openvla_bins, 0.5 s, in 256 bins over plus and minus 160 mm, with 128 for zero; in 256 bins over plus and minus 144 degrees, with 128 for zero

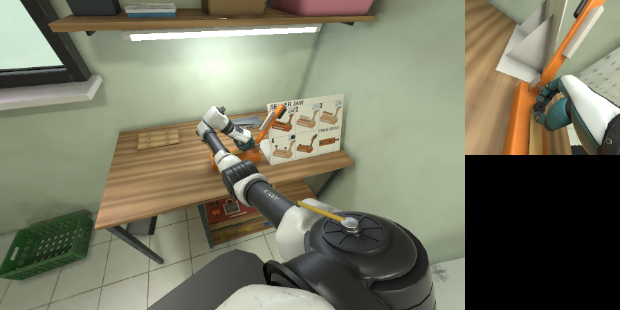R 58 -38 809, 13 68 72, 99 -7 -12, 19, tips 14 29 124, 24 63 125, 6 63 124, -10 43 56, -22 42 51. Base. Head -34 45. Camera 1449, 2 -68 -73

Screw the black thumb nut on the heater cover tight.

128 126 125 129 116 115 78 125 112 131 129 140 130 128 137 130 128 127 128 128 128 128 128 128 128 128 128
